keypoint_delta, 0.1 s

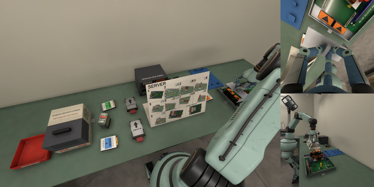R 654 524 450, 0 100 0, 31 0 -95, 6, tips 0 -14 146, 5 8 143, -5 8 143. Base. Camera 695, 0 79 61, 100 0 0

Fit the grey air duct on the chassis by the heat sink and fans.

R500500500495500517506500483t500528482i475481476m526481476 B501470499
